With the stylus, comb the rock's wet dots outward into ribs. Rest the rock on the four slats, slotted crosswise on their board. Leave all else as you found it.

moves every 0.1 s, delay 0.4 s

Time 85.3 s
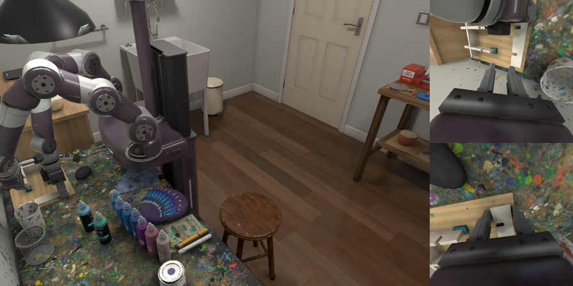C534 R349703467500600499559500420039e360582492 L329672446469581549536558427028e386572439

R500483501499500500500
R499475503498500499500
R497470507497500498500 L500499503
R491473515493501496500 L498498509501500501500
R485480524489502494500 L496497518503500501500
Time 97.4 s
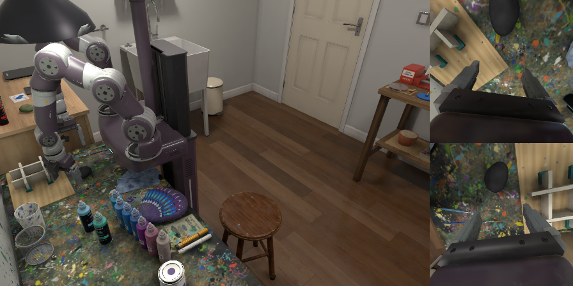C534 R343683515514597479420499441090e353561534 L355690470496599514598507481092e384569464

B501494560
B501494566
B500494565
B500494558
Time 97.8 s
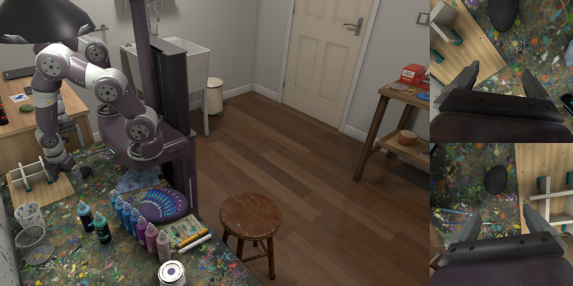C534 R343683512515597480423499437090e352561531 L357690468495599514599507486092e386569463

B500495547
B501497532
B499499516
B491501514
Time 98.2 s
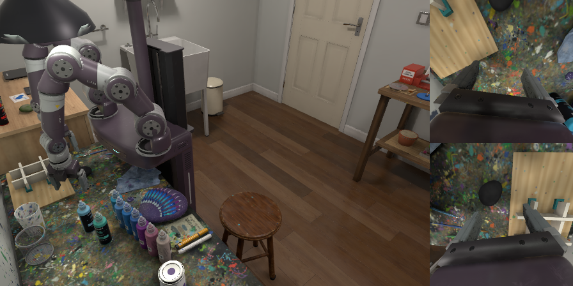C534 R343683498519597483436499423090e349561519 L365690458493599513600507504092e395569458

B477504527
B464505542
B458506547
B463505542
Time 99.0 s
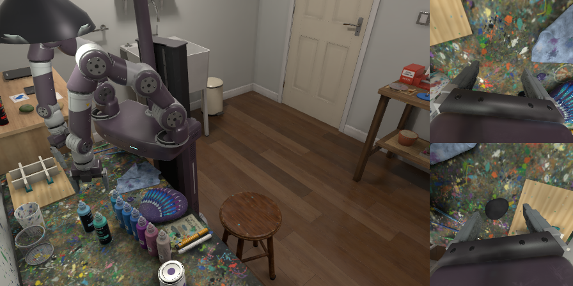C534 R355683493522597487452499413090e359560515 L385690457490599511597507523092e416569465

hold
hold
hold
hold
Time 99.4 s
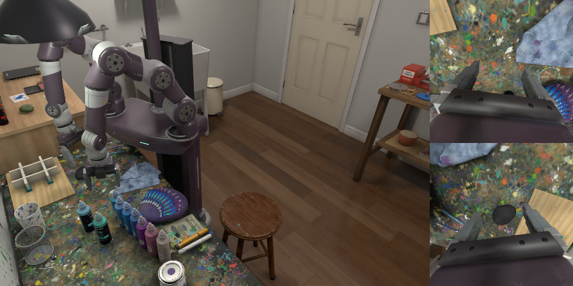C534 R363683495522597489458499409090e362561516 L395690461489599510595507530092e423569469

hold
L509501503501497500500
R503499500 L520503507502494500500
R510500497 L533506510503490500500
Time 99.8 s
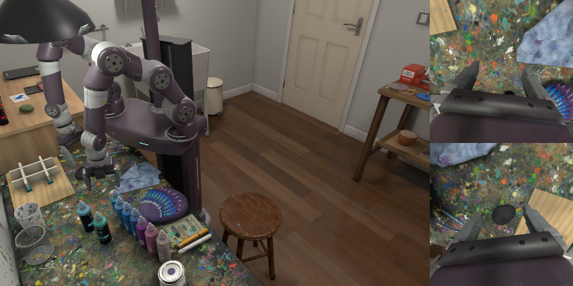C534 R363683495522597489457499410090e362561516 L394690461490599510595507530092e423569469

R518501493 L544507513504487500500
R529502486500501500500 L550505510504486500500
R539503481 L553500505504486500500
R546504478500501500500 L552493496504488499500
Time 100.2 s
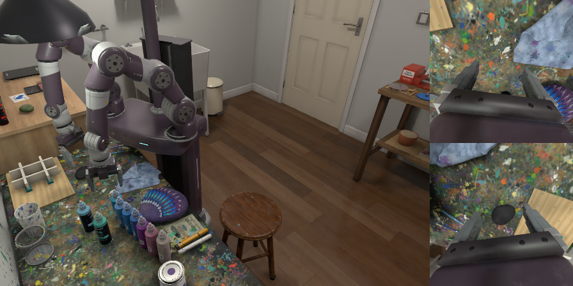C534 R363683494522597489457499410090e363561516 L397690462489599511594506532092e424569469

R548504476 L549486487504491499500
R548504476499501500500 L545482480503493499500
R547503476499502499500 L543482474502495499500
R548503476 L543488471502496498500
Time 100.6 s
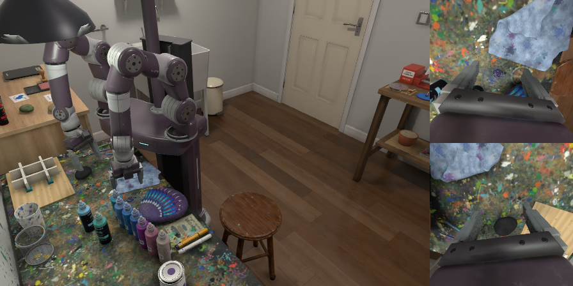C534 R372684490522597489457500410090e370562512 L415693466486598515587505550092e438569468

R548504475500501499500 L543495469501497498500
R548504476 L542503466500498498500
R548504476499501499500 L541508465500499498500
R547503476499501499500 L540511466
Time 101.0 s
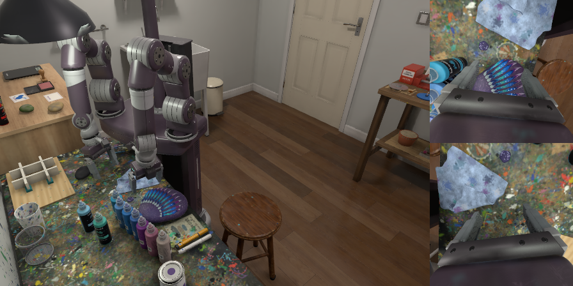C534 R392687480521597489455499411090e383565505 L435687459483597517579503561092e454563463

R543503478500501499500 L536512469
R534502483 L528510476
R523501488499501499500 L520507482
R511499494 L510503491
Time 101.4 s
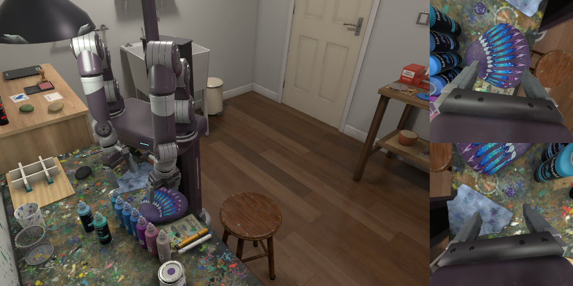C534 R415689468521597489454500411090e397568497 L456686444483597519576501564092e467564453

R504498498
hold
L500499501500499500500
hold
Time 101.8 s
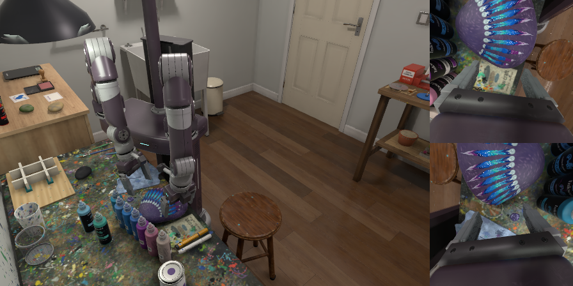C534 R429691462520597489453500412090e408570491 L468690434483597519576500565092e475570446

L500499501500500500500
hold
hold
R499499502 L499499501
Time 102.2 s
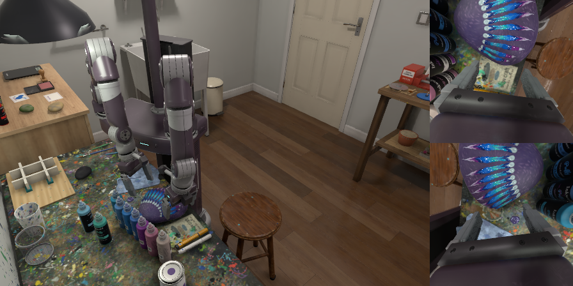C534 R431691461521597488452500412090e408570491 L469691432484597519576500565092e475570445

R498499502 L498499501
hold
hold
hold
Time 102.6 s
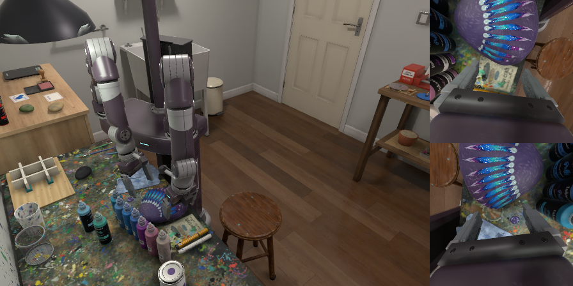C534 R431691460521597488452500412090e408570491 L469691432484597519576500565092e475570445

R503507501500499500500 L499506503
R505515500 L499515504500499500500
R504522500500499500500 L499522504
R503524500 L499524503499499500500
R501520501 L499519503
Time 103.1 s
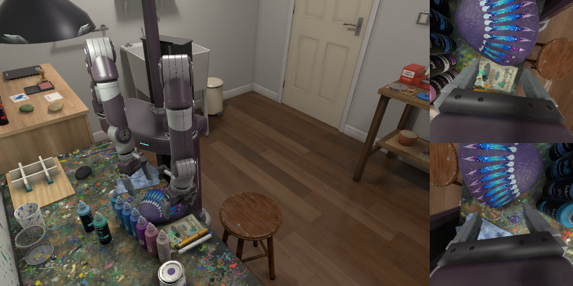C534 R431690461521597488452500412090e408570491 L469691432484597519576500565092e475570445

R500514502 L499513501
R499509501 L499509502
R500509500 L499509502
hold
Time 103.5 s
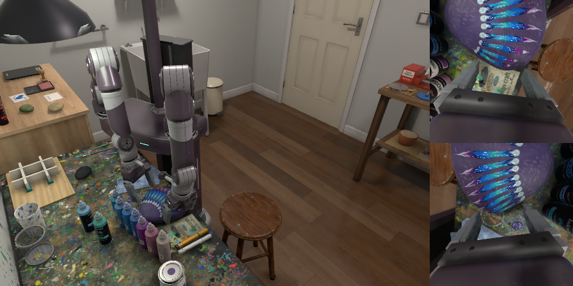C534 R433699460521597489453500412090e410578488 L469700433484597519575500566092e476577440

hold
hold
hold
R502500499 L497499502
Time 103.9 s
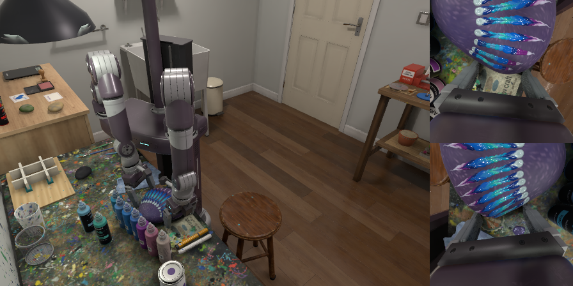C534 R433705460521597489453500412090e411583487 L469705434484597518575500566092e476581438

R505500497 L495500504
R506500497 L493500506
R507499495 L492499508501499500500
L492500508
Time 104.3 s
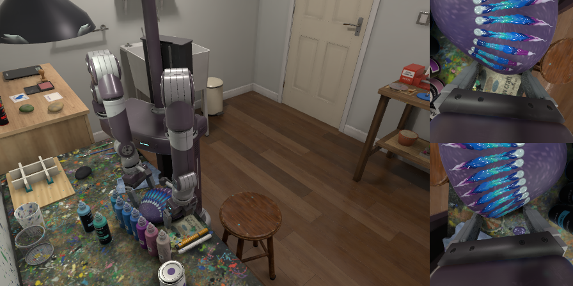C534 R433705460521597489453500412090e411583488 L469705434484597518575500566092e476581438

hold
hold
R506498495 L494499507502499502500
R505496496 L495498506503501502500
